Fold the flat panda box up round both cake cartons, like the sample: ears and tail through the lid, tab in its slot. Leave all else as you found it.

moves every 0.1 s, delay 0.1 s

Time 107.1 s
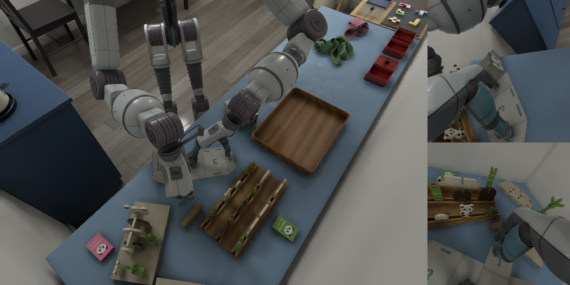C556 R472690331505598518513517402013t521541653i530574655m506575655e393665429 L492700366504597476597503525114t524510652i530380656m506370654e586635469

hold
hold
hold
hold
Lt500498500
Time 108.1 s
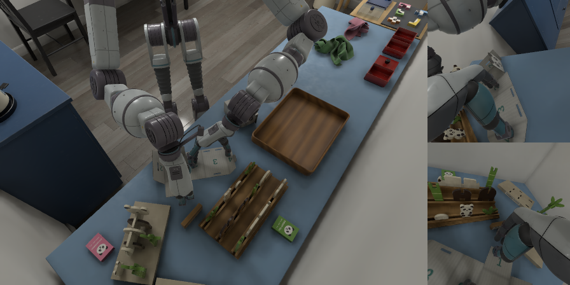C556 R472690331505598518513517402013t521541653i530574655m506575655e393665429 L492700366503597476597503525115t524510652i529381656m506370654e586635469

hold
Li503502500
hold
Li503503501
Lt499498500
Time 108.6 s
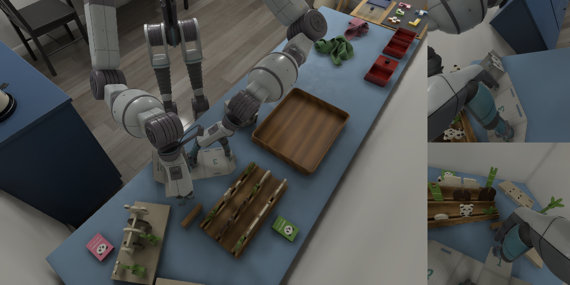C556 R472690331505598518513517402013t521541653i530574655m506575655e393665429 L492700366503597476597503525114t524510652i530380656m506370654e586635469

Li502504502
R501502499 Li502502500
R504508500500499500500 Lt499499500i502500500
R507514500 Li502499499
R507516500500499500500 Lt500499500
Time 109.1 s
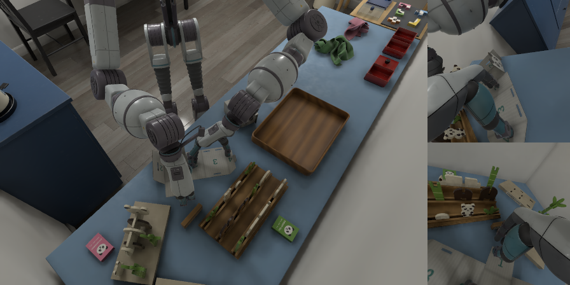C556 R474694331504598518514517402013t521541653i530574655m506575655e394666430 L492700366503597476597503525114t523509652i530380656m506370654e586635469

R505514500500499500500
R502512500e496500500
R500510501e492498498
R499506503e492500501 Li502501501
R499503507 L500508501i502502501
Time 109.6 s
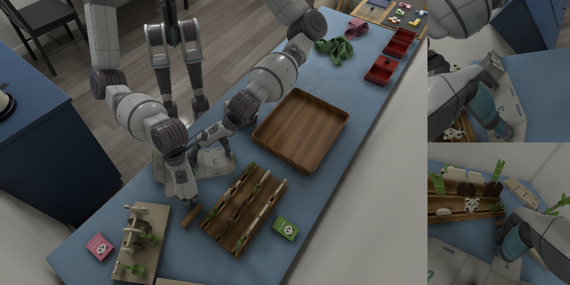C556 R475698332504598518514517403013t521541653i530574655m506575655e392666430 L492700366504597476597503525114t524510652i530380656m506370654e586635469

R499501509
R499501507 Li502503501
R500499504
R500497502m500497499 Li502502500
R500495502m500495498 Li503500500
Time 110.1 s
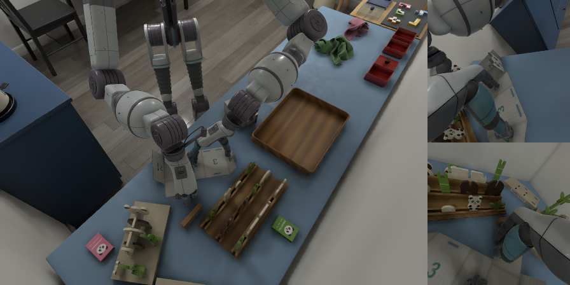C556 R475697335504598518514517403016t521541653i530574655m506579656e390667432 L492700366503597476597503525114t523510652i530380656m506370654e586635469

R500492502m500494497
R500491503m500493497
R500490504m500492497 Lt501499500i502501500
R499490504m500499500 Li501501500
R499489505m500502501
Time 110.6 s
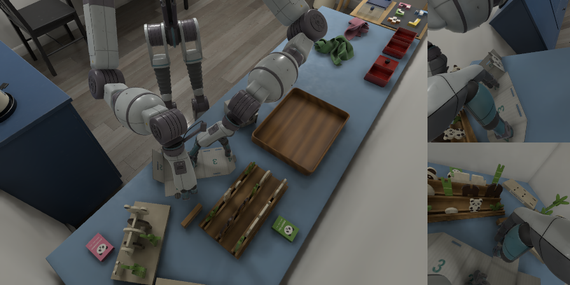C556 R474692337504598518514517402012t521541653i530574655m506573653e390667432 L492700366503597476597503525114t523509651i530379656m506370654e586635469

R499490506 Li501503501
R499492505
R501496495501500498500 Li501503501
R502502485502500496500 Li501501500
R501509482502500491500 Li501500500
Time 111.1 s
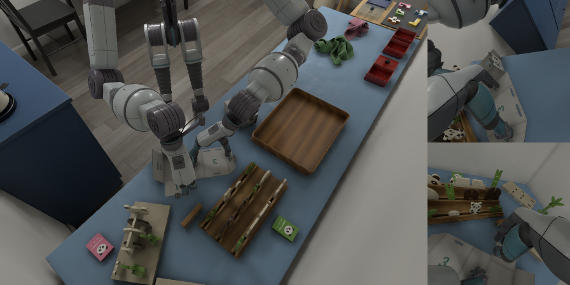C556 R475689335509598519515518403013t521541653i530574655m506575654e390666431 L492700366503597476597503525114t523510651i530380656m506370654e586635469

R498515485502500486500 Lt502499500
R496517488502500485500 Li501500500
R497513490501500488500 Li501501500
R499508494501501493500
Li501500500
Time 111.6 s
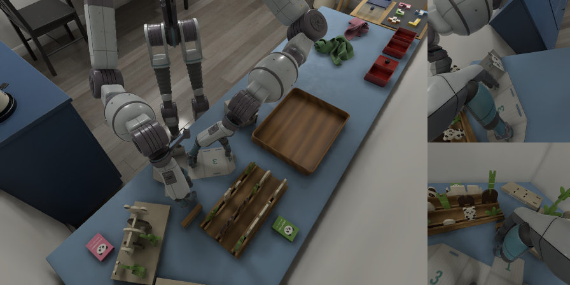C556 R474695331527594522519517403013t521541653i530574655m506575654e389669434 L492700366503597476597503524115t523510651i530379656m506370654e586635469

hold
hold
hold
Li500501500
R500502500
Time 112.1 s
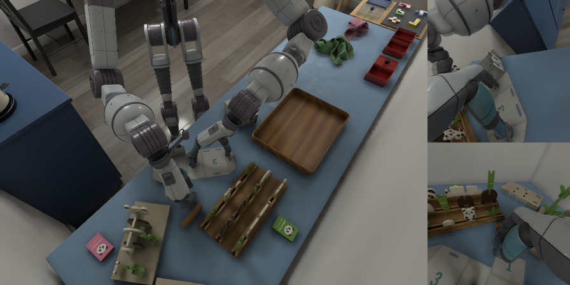C556 R474695331528594522518517403013t521541653i530574655m506575654e389669435 L492700366503597476597503524115t523510651i530379656m506370654e586635469

Li500502500
Li501502501
Lt503499500i501503501
hold
Li501503501
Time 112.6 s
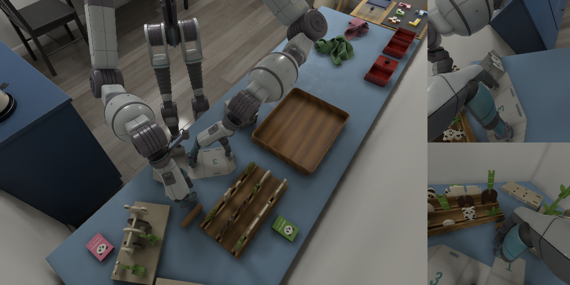C556 R474695331528594522518517403013t521541653i530574655m506575654e389669435 L492700366503597476597503524115t523510651i530379656m506370654e586635469

hold
hold
hold
Li501502500
hold
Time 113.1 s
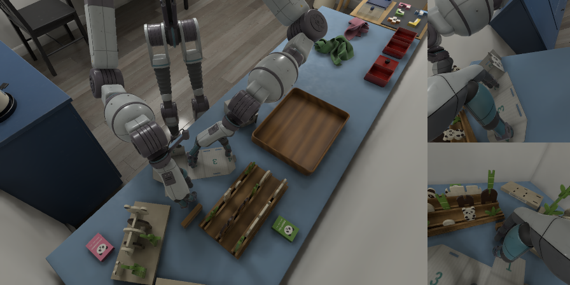C556 R474695331528594522518517403013t521541653i530574655m506575654e389669435 L492700366503597476597503524115t523510651i530379656m506370654e586635469

Li501501500
Li501504501
hold
hold
hold
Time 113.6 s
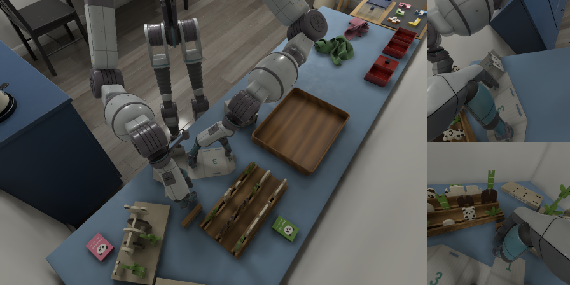C556 R474695331528594522518517403013t521541653i530574655m506575654e389669435 L492700366503597476597503524115t523510651i530380656m506370654e586635469

Li501503501
hold
Li501502500
Li501501500
hold
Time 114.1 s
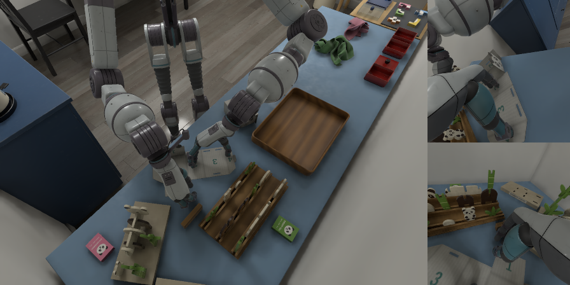C556 R474695331528594522518517403013t521541653i530574655m506575654e389669435 L492700366503597476597503524115t523510651i530379656m506370654e586635469

Li501503501
hold
Li501502501
Li501501500
Li501500500
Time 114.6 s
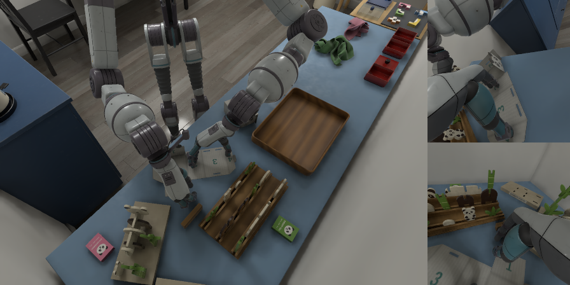C556 R474695331528594522518517403013t521541653i530574655m506575654e389669435 L492700366503597476597503524115t523510651i530379656m506370654e586635469

Li501499499
hold
Li501500500
Li500503501
Li500504501
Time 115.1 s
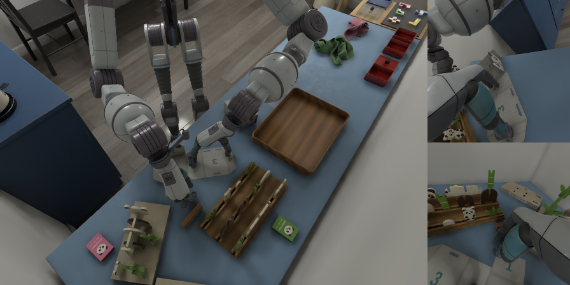C556 R475695331528594522518517403013t521541653i530574655m506575654e389669435 L492700366503597476597503524115t523510651i530379656m506370654e586635469

Li500503501
Li501503501
Li501502501
Li501500500
hold
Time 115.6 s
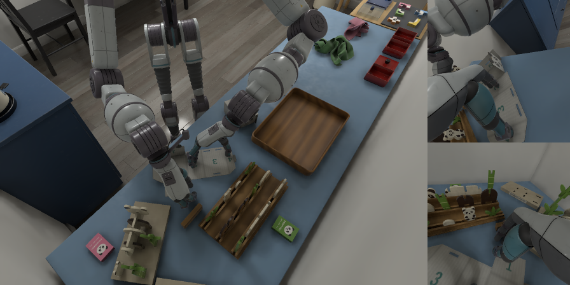C556 R474695331528594522518517403013t521541653i530574655m506575654e389669435 L492700366503597476597503524115t523510651i529379656m506370654e586635469

Li501499499
Li501499499
Li501500500
Li501503501
hold
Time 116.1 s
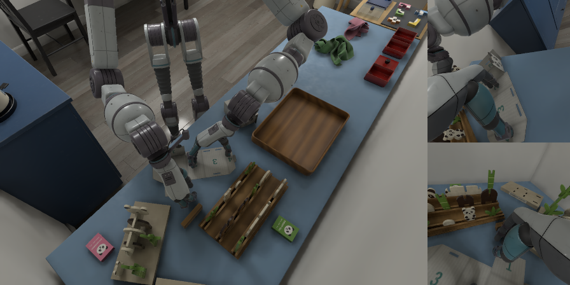C556 R474695331528594522518517403013t521541653i530574655m506575654e389669435 L492700366503597476597503524115t523510651i529379655m506370654e586635469

Li501503501
Li501503501
hold
Li501502500
Li501501500
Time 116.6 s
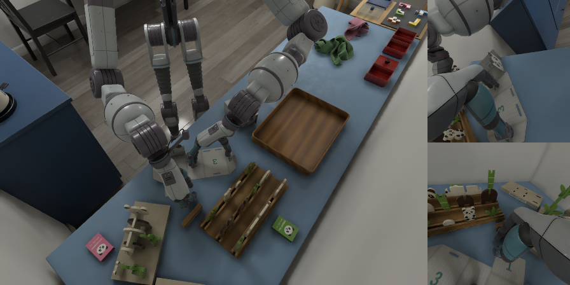C556 R474695331528594522518517403013t521541653i530574655m506575654e389669435 L492700366503597476597503524115t523510651i529379656m506370654e586635469

hold
Li501501500
hold
hold
Li501502501
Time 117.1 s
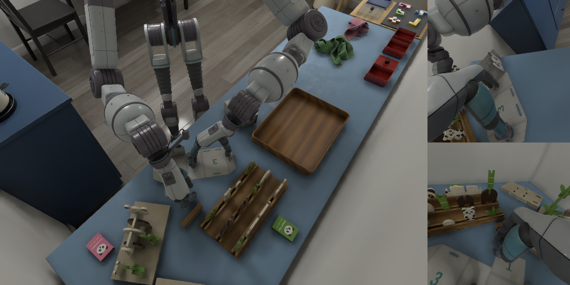C556 R474695331528594522518517403013t521541653i530574655m506575654e389669435 L492700366503597476597503524115t523510651i530379655m506370654e586635469

Li501503501
Li501504501
hold
Li501504501
hold
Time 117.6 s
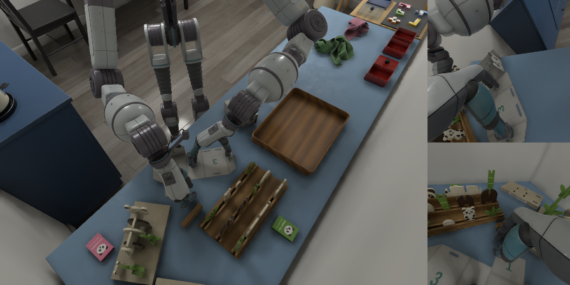C556 R474695331528594522518517403013t521541653i530574655m506575654e389669435 L492700366503597476597503524115t523510651i529379656m506370654e586635469

Li501504501
hold
hold
hold
hold
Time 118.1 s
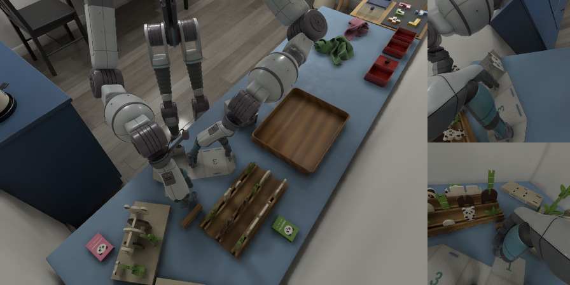C556 R474695331528594522518517403013t521541653i530574655m506575654e389669435 L492700366503597476597503524115t523510651i529379656m506370654e586635469

hold
hold
hold
hold
hold
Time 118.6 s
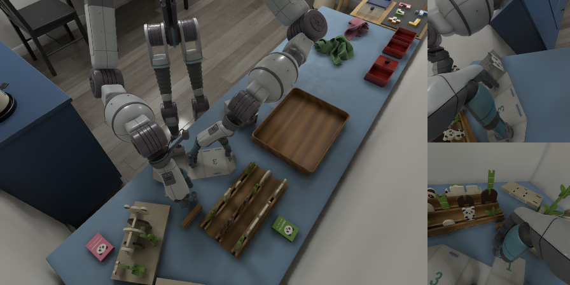C556 R474695331528594522518517403013t521541653i530574655m506575654e389669435 L492700366503597476597503524115t523510651i529379656m506370654e586635469

R501501500499500505500 L501507500
R501502501498500511500
R502503501498500513500 L501506500i501504501
R501505501498501512500 Lt502499501
R501508501498501508500
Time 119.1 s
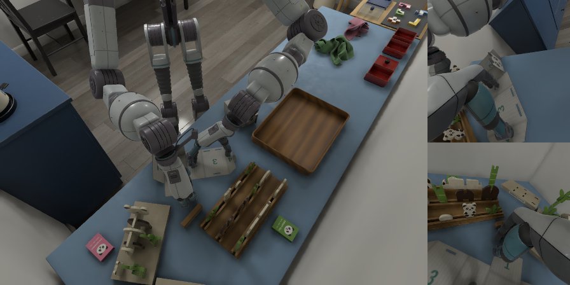C556 R474696331512598519515517403013t521541653i530574655m506575654e391667432 L492700366503597476597503524115t524510651i530379656m506370654e586635469

R501510501 Li501505501
R500508503
R499504507
R499503510
R499502511501500500500m500501501 Li500504501
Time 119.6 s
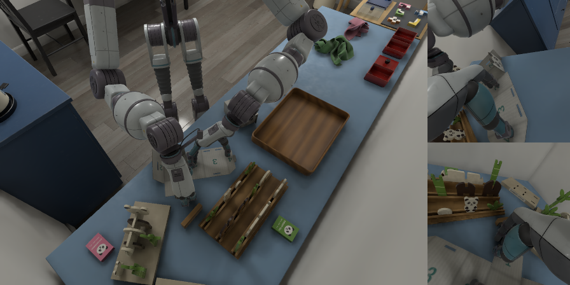C556 R474698334509598517514516402013t521541653i530574655m505575654e390669434 L492700366503597476597503524114t524510652i530380656m506370654e586635469

R499500508
R500499504
R500497503m501494499 Li500502500
R500494503m501492498
R500492504m501490497
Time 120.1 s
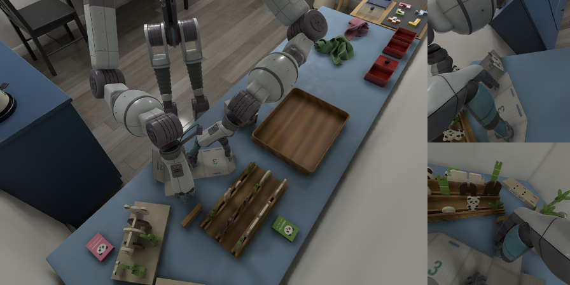C556 R473696336509598517514516402017t521541653i530574655m506582657e389669434 L492700366503597476597503524114t524510652i530380656m506370654e586635469

R501491505m501489496 Li500504501
R500490507m500488495e496498498
R499489506m500499499
R499490506m499503501 Li499503501
R500493505m500504501
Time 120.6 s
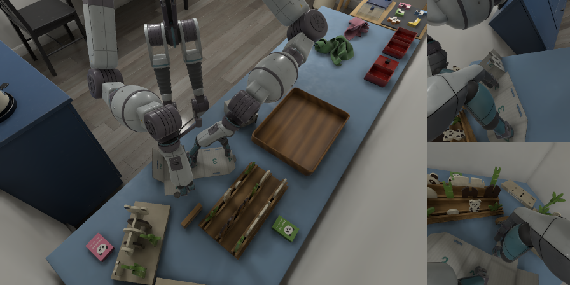C556 R473690340509598518514516402012t521541653i530574655m506573654e388669434 L492700366503597476597503524114t524510652i530380656m506370654e586635469

R501495496m500503501 Li499501500
R503498487501500498500
R502507483502500493500 Li500500499
R499516484502500488500
R497518486501500487500 Li500502501
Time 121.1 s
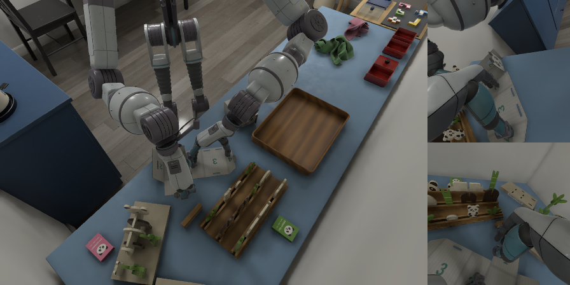C556 R474693334521596520516517403013t521541653i530574655m506575654e389668434 L492700366503597476597502524115t524509652i530379655m506370654e586635469

R497514489501500489500 Li500504502
R499509494
R500505498 Li500500499
Li500498499
Li500497498
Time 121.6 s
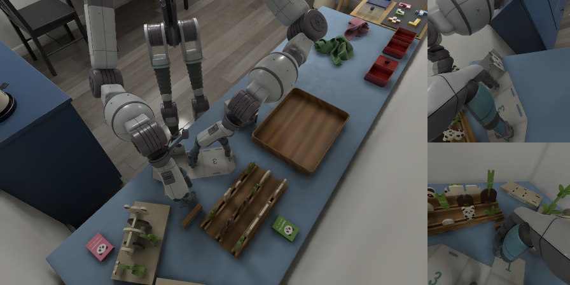C556 R474695331527594521518516403013t521541653i530574655m506575654e388669436 L492700366504597476597502524114t524509652i530379655m506370654e586635469

Li500497499
hold
R500501499500500499500 Li500499500
Li500502501
Li500503501
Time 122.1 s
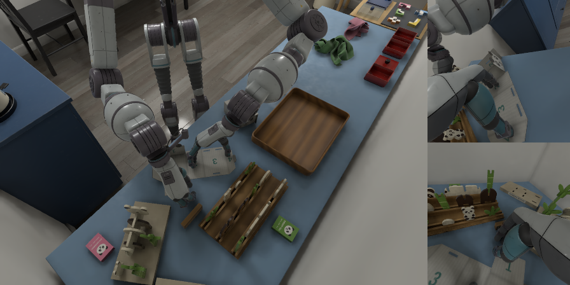C556 R474695331528594520518516403013t521541653i530574655m506575654e388670436 L492700366504597476597502524115t524509652i529377655m506370654e586635469

hold
Li500504501
Li500504501
Li500505501
hold
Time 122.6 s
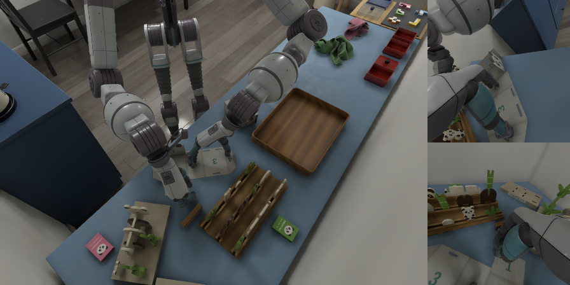C556 R474695331528594520518516403013t521541653i530574655m506575654e388670436 L492700366504597476597502524115t524509652i529377655m506370654e586635469

hold
Li500505501
hold
hold
Li501505501
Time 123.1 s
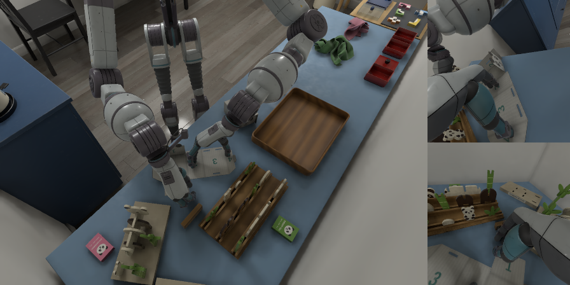C556 R474695331528594520518516403013t521541653i530574655m506575654e388670436 L492700366504597476597502524115t524510652i529378655m506370654e586635469

hold
Li501506501
hold
Li500507502
hold
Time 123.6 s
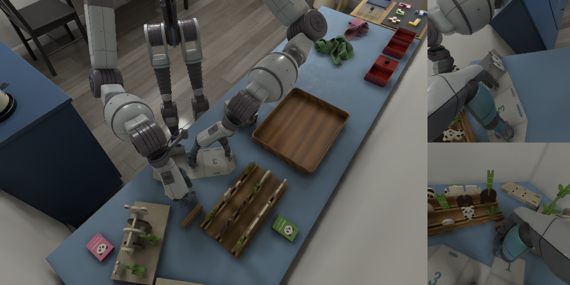C556 R474695331528594520518516403013t521541653i530574655m506575654e388670436 L492700366504597476597502524115t524510652i529378656m506370654e586635469

Li500508502
hold
Li501507501
Li501506501
hold
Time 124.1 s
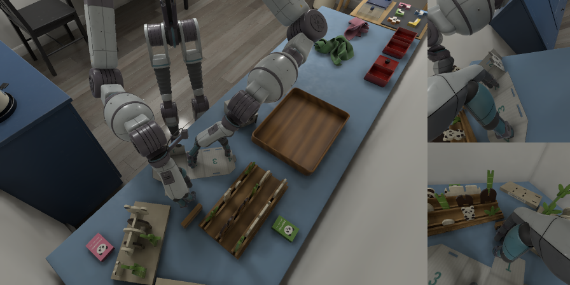C556 R474695331528594520518516403013t521541653i530574655m506575654e388670436 L492700366504597476597503524115t524510652i530379656m506370654e586635469

Li501507502
hold
Li501506501
Li501505501
Li501504500
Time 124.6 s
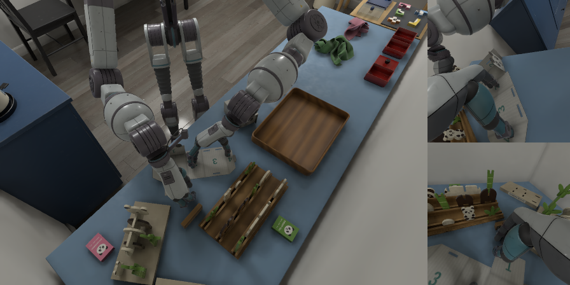C556 R474695331528594520518516403013t521541653i530574655m506575654e388670436 L492700366503597476597503524115t524510652i530379656m506370654e586635469

Li501503500
hold
hold
Li500505501
R500501500500500501500 Li500506502
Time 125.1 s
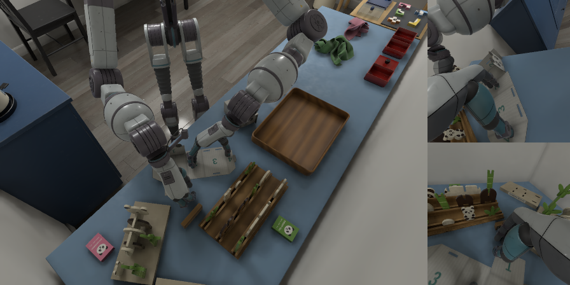C556 R474695331528594520518516403013t521541653i530574655m506575654e388670436 L492700366504597476597502524115t524510652i530378655m506370654e586635469

R501501501500501506500 Li500507502
R502502502499501511500
R503503503498501512500 Li501507501
R502506503499501512500
R501507501499501508500
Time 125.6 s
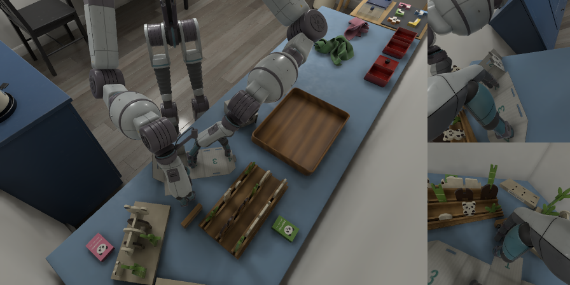C556 R474697333511598519512517402013t521541653i530574655m506575654e390668433 L492700366504597476597503524115t524510652i529379655m506370654e586635469

R501508500 Li501509502
R500507500 Li500510502
hold
Li501508502
hold
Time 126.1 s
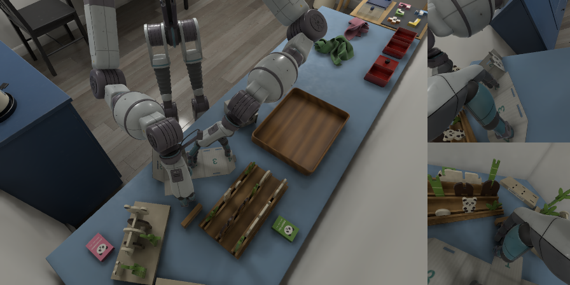C556 R474699333510598518512516402013t521541653i530574655m506574654e391668433 L492700366503597476597503524115t524510652i529380656m506370654e586635469

Li501506501
Li501505501
Li501504500
Rm499502501 Li501503500
Li501504501
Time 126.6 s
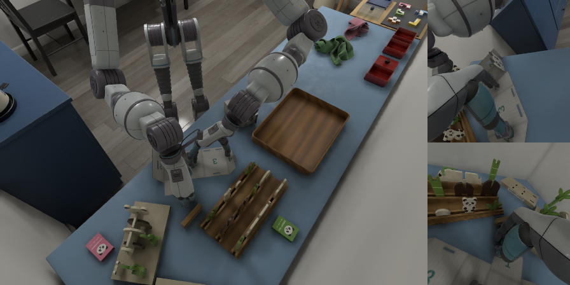C556 R474699333510598518512516402013t521541653i530574655m506574654e391668433 L492700366503597476597503524115t524510652i529379655m506370654e586635469

Rm499502502 Li501504501
Rm500502502
Li501506501
Li501505501
hold
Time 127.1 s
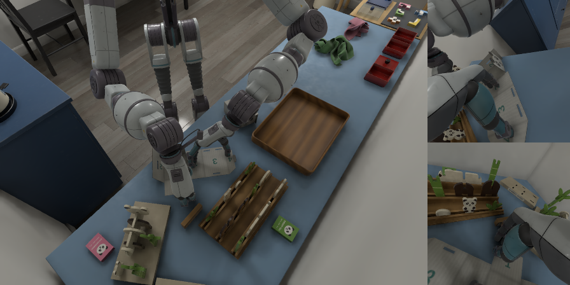C556 R474698333510598517512516402013t521541653i530574655m506574654e391668433 L492700366503597476597503524115t524510652i529379656m506370654e586635469

hold
Rm500503501
hold
Rm500503502
Rm500503502 Li501505501
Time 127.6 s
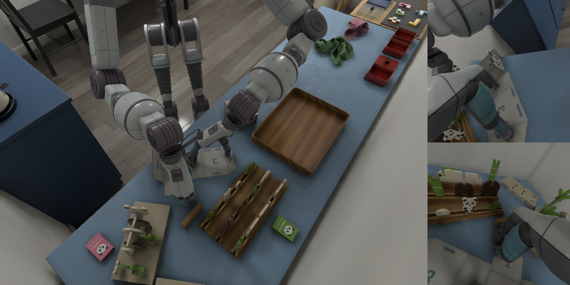C556 R474698333510598518512516402013t521541653i530574655m506574654e391668433 L492700366503597476597503524115t524510652i529379656m506370654e586635469

Rm500504502
hold
Li501506501
hold
hold
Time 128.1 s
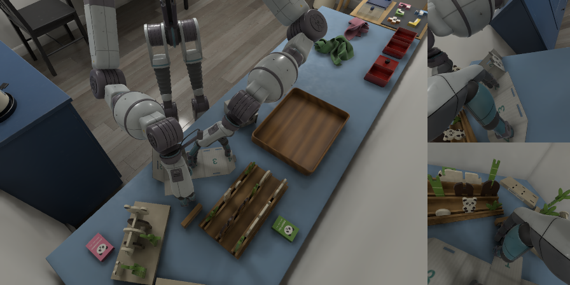C556 R474698333510598518512516402013t521541653i530574655m506574654e391668433 L492700366503597476597503524115t524510652i530379656m506370654e586635469

hold
Li501507502
hold
Rm500505502
hold
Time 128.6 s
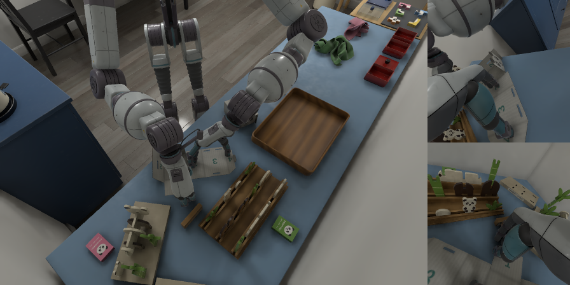C556 R474698333510598518512516402013t521541653i530574655m506574654e391668433 L492700366503597476597503524114t524510652i530380656m506370654e586635469

Li501506501
Li501505501
Rm499505502 Li501504501
Li501503500
hold
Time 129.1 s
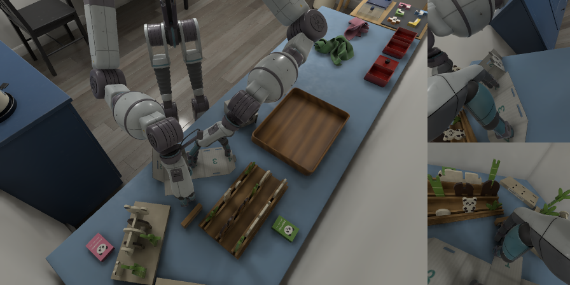C556 R474698333510598518512516402013t521541653i530574655m505575654e391668433 L492700366503597476597503524115t524510652i530379656m506370654e586635469

R500504502 Li501503500
R499505505m500505502 L501505501i501503501
R499505507
R499506508 Li501504501
Rm500501501 Li501506501
